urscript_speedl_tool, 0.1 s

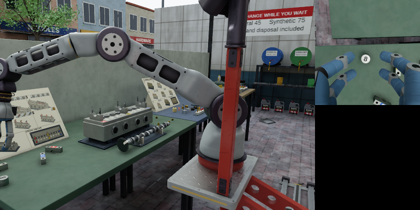R -538 297 734, -13 97 -20, -84 0 54, 44, tips 18 -30 147, 18 30 146, -18 30 147, -18 -30 147. Base. Camera 441, 0 20 98, 100 -2 0

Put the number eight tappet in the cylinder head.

speedl(in_tool([-0.045, -0.005, 0.195, 0.00, 0.00, 0.00]), a=5)
rq_move(166)
set_thumb([0.000, 0.000, 0.000])
set_index([0.000, 0.000, 0.000])
set_middle([0.000, 0.000, 0.000])
set_ring([0.000, 0.000, 0.000])
set_base([0.000, 0.000, 0.00])
